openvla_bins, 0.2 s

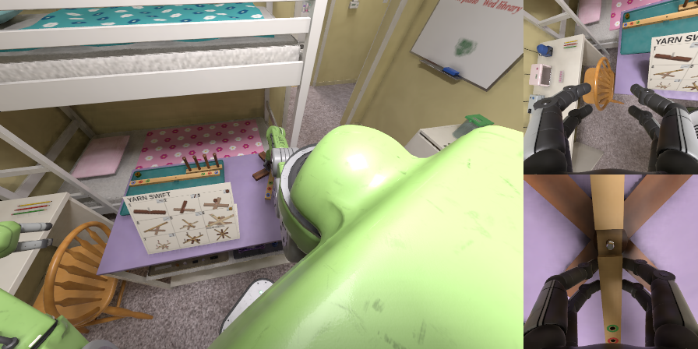R 70 -38 1043, 1 61 79, 98 15 -12, 25, tips 18 -21 146, 18 21 145, -18 21 146, -18 -20 145. L -561 144 408, -44 21 87, 90 5 44, 56, tips 18 36 146, 18 -36 146, -18 -36 146, -18 36 146. Base. Head -50 52. Camera 859, 0 -61 -79

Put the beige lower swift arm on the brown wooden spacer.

128 129 129 128 128 128 22 128 112 137 128 152 145 128 151 144 128 106 142 128 128 128 128 128 128 113 128 128 128 128 128 128 128 128 128 128 128 128 128 128 128 128 128
